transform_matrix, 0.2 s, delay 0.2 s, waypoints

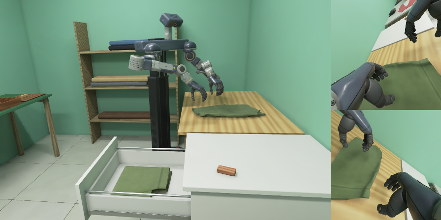R 457 -135 345, 2 3 -100, 85 52 4, 52, tips 15 13 125, 21 80 125, 4 80 125, -12 81 122, -28 82 109. L 445 74 345, 7 -2 -100, -96 28 -7, 52, tips 15 -13 124, 21 -80 125, 4 -81 125, -13 -81 122, -28 -83 109. Base. Camera 1399 -1310 747, -70 64 -30, 68 73 -4
right matrix: -0.525 0.851 0.024 0.457 0.851 0.524 0.032 -0.135 0.015 0.037 -0.999 0.345; gripper: 0.052; thumb: 0.015 0.013 0.125; index: 0.021 0.080 0.125; middle: 0.004 0.080 0.125; ring: -0.012 0.081 0.122; little: -0.028 0.082 0.109
left matrix: -0.276 -0.959 0.066 0.445 -0.961 0.275 -0.019 0.074 0.000 -0.069 -0.998 0.345; gripper: 0.052; thumb: 0.015 -0.013 0.124; index: 0.021 -0.080 0.125; middle: 0.004 -0.081 0.125; ring: -0.013 -0.081 0.122; little: -0.028 -0.083 0.109
base: 0.000 0.000 0.000

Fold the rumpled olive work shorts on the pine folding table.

right matrix: -0.619 0.783 0.049 0.466 0.785 0.617 0.052 -0.161 0.011 0.071 -0.997 0.333; middle: 0.004 0.079 0.125
left matrix: -0.302 -0.951 0.070 0.436 -0.953 0.301 -0.024 0.022 0.002 -0.074 -0.997 0.335; ring: -0.013 -0.080 0.122
